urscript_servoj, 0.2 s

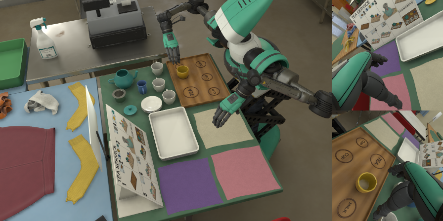R joints 107 96 -74 128 129 -78 -47, 362 -254 146, -1 1 -100, 15 99 1, 96, tips 15 -12 123, 21 106 124, 4 106 125, -13 106 121, -27 103 103. L joints 98 103 -49 136 94 -82 35, 399 331 213, 0 1 -100, -100 0 0, 96, tips 15 12 123, 21 -106 124, 4 -106 125, -13 -107 122, -28 -104 102. Torso joints 143. Base. Camera 968 1095 1282, -24 -64 -73, -90 43 -7
servoj([1.8640, 1.6713, -1.2943, 2.2392, 2.2450, -1.3630, -0.8205]) # right
rq_move(0) # right
set_thumb([0.015, -0.012, 0.123]) # right
set_index([0.021, 0.106, 0.124]) # right
set_middle([0.004, 0.106, 0.125]) # right
set_ring([-0.013, 0.106, 0.121]) # right
set_little([-0.027, 0.103, 0.103]) # right
servoj([1.7077, 1.7982, -0.8531, 2.3655, 1.6466, -1.4284, 0.6176]) # left
rq_move(0) # left
set_thumb([0.015, 0.012, 0.123]) # left
set_index([0.021, -0.106, 0.124]) # left
set_middle([0.004, -0.106, 0.125]) # left
set_ring([-0.013, -0.107, 0.122]) # left
set_little([-0.028, -0.104, 0.102]) # left
set_torso([0.143])
set_base([0.000, 0.000, 0.0000])

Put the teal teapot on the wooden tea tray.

servoj([1.8723, 1.6612, -1.2751, 2.2053, 2.2486, -1.3851, -0.8019]) # right
set_thumb([0.015, -0.012, 0.124]) # right
set_index([0.021, 0.105, 0.124]) # right
set_little([-0.028, 0.105, 0.102]) # right
set_base([0.000, 0.000, -0.0001])
